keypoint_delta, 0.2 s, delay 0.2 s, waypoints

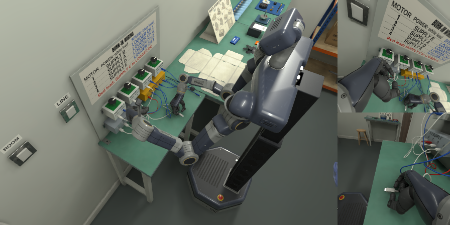R 109 1208 868, 29 88 -37, -79 0 -62, 8, tips 17 30 106, 18 64 108, 7 43 74, -10 40 66, -22 39 59. L -112 846 643, 37 49 79, 93 -26 -27, 11, tips 17 -29 106, 17 -65 108, 7 -44 74, -10 -40 66, -22 -39 60. Base. Camera 1216, 2 81 59, 100 -2 0

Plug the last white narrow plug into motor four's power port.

R500514500503501503496501497t500500500i500500500m500500500r500500500l501500500 L500500500504499499496501501t500500500i500500500m500500499r500500500l500500500 B500500500
